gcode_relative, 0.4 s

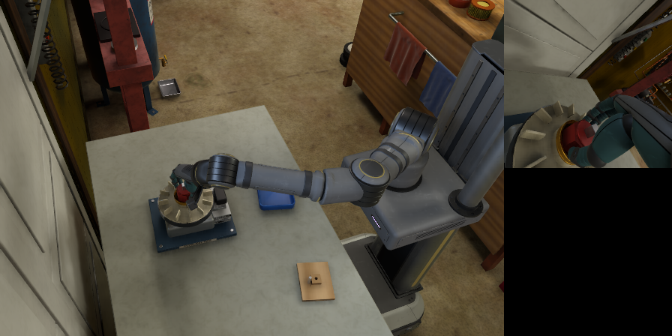R 646 -77 131, 5 -11 -99, 43 -90 12, 38, tips 13 14 104, 18 65 105, 4 65 106. Base. Camera 758 606 1011, -26 -60 -76, -94 34 4

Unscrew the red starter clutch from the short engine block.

G91 G1 X-0.1 Y-0.3 Z-0.9 A0.0 B0.0 C0.0 S18.5
M100 (thumb) 2.2 23.0 -8.1
M100 (index) -0.8 -15.3 -5.2
M100 (middle) 0.0 -7.5 -3.0
